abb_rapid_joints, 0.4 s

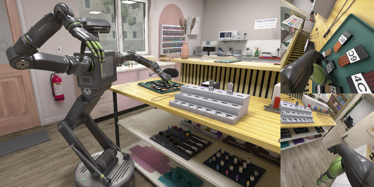R joints 55 109 -9 114 111 -92 20, 288 -423 352, 0 0 -100, 100 0 0, 96, tips 15 -12 123, 21 106 124, 4 106 125, -13 107 122, -28 104 102. L joints 64 95 -83 110 60 -31 0, 430 493 20, 19 36 -91, -91 42 -2, 28, tips 15 -17 124, 15 -77 126, 6 -43 73, -10 -41 63, -22 -40 57. Torso joints 392. Base. Camera 779 -1074 421, -36 89 -28, 93 37 -2
T_ROB_R: MoveAbsJ [54.8,109.3,-8.5,113.9,110.9,-91.5,19.8], vmax, fine, tool0;
T_ROB_R: g_MoveTo 96.0;
T_ROB_R: Set_thumb [14.9,-12.0,123.1];
T_ROB_R: Set_index [21.1,105.6,124.2];
T_ROB_R: Set_middle [3.9,106.3,125.3];
T_ROB_R: Set_ring [-12.5,106.7,121.6];
T_ROB_R: Set_little [-28.2,104.4,102.2];
T_ROB_L: MoveAbsJ [64.3,95.3,-83.3,110.5,59.7,-31.4,0.3], vmax, fine, tool0;
T_ROB_L: g_MoveTo 27.9;
T_ROB_L: Set_thumb [14.5,-17.2,124.0];
T_ROB_L: Set_index [14.7,-76.7,125.6];
T_ROB_L: Set_middle [6.2,-43.4,73.4];
T_ROB_L: Set_ring [-10.2,-40.9,63.2];
T_ROB_L: Set_little [-22.1,-39.9,57.0];
Set_torso [392.4];
Set_base [0.0,0.0,0.0];

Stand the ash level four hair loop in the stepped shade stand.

T_ROB_R: MoveAbsJ [54.7,109.3,-8.5,113.9,110.9,-91.5,19.8], vmax, fine, tool0;
T_ROB_L: MoveAbsJ [65.2,94.5,-79.8,103.6,86.1,-35.2,-18.5], vmax, fine, tool0;
T_ROB_L: g_MoveTo 27.8;
T_ROB_L: Set_thumb [14.4,-17.7,124.0];
T_ROB_L: Set_index [14.7,-77.5,125.6];
T_ROB_L: Set_middle [5.8,-43.9,73.1];
T_ROB_L: Set_ring [-10.2,-41.0,65.2];
T_ROB_L: Set_little [-21.0,-39.7,59.3];
